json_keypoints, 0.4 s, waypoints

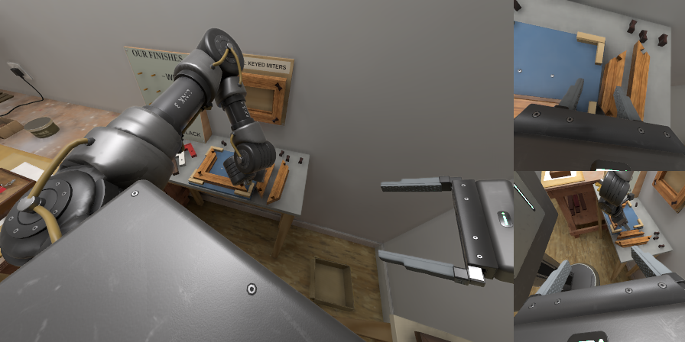R 327 -75 342, -8 79 -61, 97 21 14, 110. L 459 280 67, 58 14 -80, 24 -97 0, 56. Camera 114 41 609, 52 35 -78, 55 -83 0
{"right": {"points": [336.9, -169.8, 416.0, 264.3, -88.8, 333.6, 390.3, -62.1, 351.4]}, "left": {"points": [389.5, 262.8, 163.8, 468.0, 242.9, 67.5, 449.8, 316.5, 67.3]}}

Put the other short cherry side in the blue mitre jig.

{"right": {"points": [335.8, -169.6, 416.3, 263.3, -88.5, 333.8, 389.3, -61.9, 351.7]}, "left": {"points": [393.5, 228.9, 157.2, 473.7, 209.2, 62.3, 456.3, 282.9, 62.4]}}
